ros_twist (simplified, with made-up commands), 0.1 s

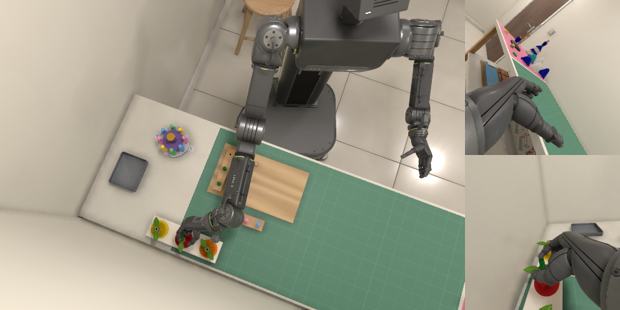R 672 -467 107, 67 -36 -65, -43 -90 5, 13, tips 13 21 104, 15 57 105, 5 37 62, -8 34 55, -18 33 50. L 379 335 77, 76 -64 11, -64 -76 8, 81, tips 13 10 103, 18 -89 104, 3 -89 105, -11 -90 102, -24 -88 86. Base. Camera 647 -285 1384, -21 -2 -98, -4 100 -2

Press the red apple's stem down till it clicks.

right_twist: {linear: {x: -0.009, y: 0.007, z: 0.054}, angular: {x: 0.00, y: 0.00, z: 0.00}}
right_gripper: {position: 0.013}
right_thumb: {thumb_x: 0.000, thumb_y: 0.000, thumb_z: 0.000}
right_index: {index_x: 0.000, index_y: 0.000, index_z: 0.000}
right_middle: {middle_x: 0.000, middle_y: 0.000, middle_z: 0.000}
right_ring: {ring_x: 0.000, ring_y: 0.000, ring_z: 0.000}
right_little: {little_x: 0.000, little_y: 0.000, little_z: 0.000}
left_twist: {linear: {x: 0.000, y: 0.000, z: 0.000}, angular: {x: 0.00, y: 0.00, z: 0.00}}
left_gripper: {position: 0.081}
left_thumb: {thumb_x: 0.000, thumb_y: 0.000, thumb_z: 0.000}
left_index: {index_x: 0.000, index_y: 0.000, index_z: 0.000}
left_middle: {middle_x: 0.000, middle_y: 0.000, middle_z: 0.000}
left_ring: {ring_x: 0.000, ring_y: 0.000, ring_z: 0.000}
left_little: {little_x: 0.000, little_y: 0.000, little_z: 0.000}
cmd_vel: {linear: {x: 0.000, y: 0.000}, angular: {z: 0.00}}
